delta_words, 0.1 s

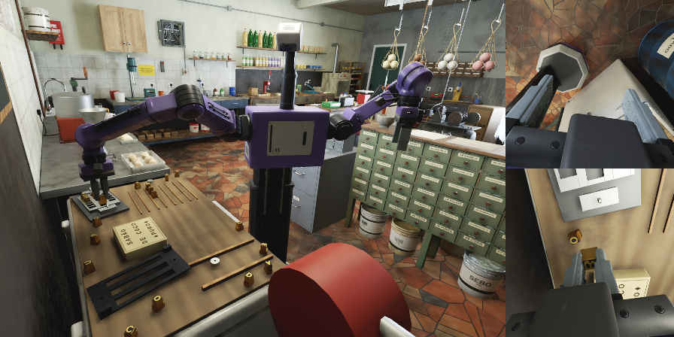R -515 438 839, 0 100 0, 71 0 70, 17. L 502 224 874, 0 100 -1, -33 -1 -94, 94. Base. Camera 562, 1 36 93, 100 -3 0

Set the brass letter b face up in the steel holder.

R left 32 away 77 ccw 1 close 17 L right 0 B500500500
